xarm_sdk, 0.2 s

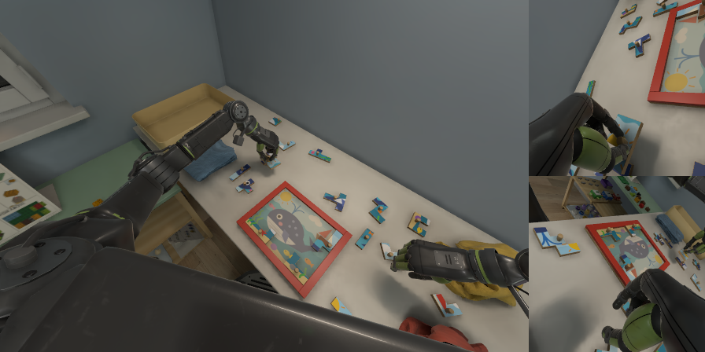R 245 -319 90, 1 -1 -100, 12 99 -1, 15, tips 15 26 125, 15 68 125, 7 43 74, -9 40 66, -22 39 59. L 550 115 82, 0 0 -100, -19 98 0, 1, tips 15 -35 124, 16 -58 125, 6 -44 71, -10 -41 63, -21 -40 57. Base. Camera 93 16 606, 57 14 -81, 24 -97 0
right.set_servo_cartesian([245.0, -319.1, 90.5, -179.5, 0.8, 173.3])
right.set_gripper_position(129)
right.move_thumb(14.9, 25.9, 124.8)
right.move_index(15.2, 67.7, 125.3)
right.move_middle(6.7, 43.1, 73.6)
right.move_ring(-9.5, 40.0, 65.6)
right.move_little(-21.5, 39.2, 59.5)
left.set_servo_cartesian([550.2, 115.2, 81.7, -179.8, 0.1, -168.8])
left.set_gripper_position(10)
left.move_thumb(15.1, -34.8, 124.1)
left.move_index(16.3, -58.0, 125.4)
left.move_middle(6.4, -43.9, 71.2)
left.move_ring(-9.9, -40.6, 62.9)
left.move_little(-21.5, -40.0, 56.9)
base.move(0.0, 0.0, 0.0)

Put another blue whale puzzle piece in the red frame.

right.set_servo_cartesian([224.8, -382.0, 92.8, -179.9, 0.3, 167.8])
right.set_gripper_position(128)
right.move_thumb(14.9, 25.5, 124.8)
right.move_index(15.1, 67.4, 125.2)
right.move_middle(6.6, 43.2, 73.8)
right.move_ring(-9.5, 39.9, 65.5)
right.move_little(-21.2, 39.3, 58.7)
left.set_servo_cartesian([527.7, 99.7, 81.8, -179.7, -0.3, -185.4])
left.set_gripper_position(2)
left.move_thumb(15.2, -38.7, 123.1)
left.move_index(16.7, -55.3, 124.7)
left.move_middle(6.4, -43.8, 70.6)
left.move_ring(-9.9, -40.6, 63.3)
left.move_little(-21.2, -39.5, 57.3)
base.move(0.0, 0.1, 0.0)
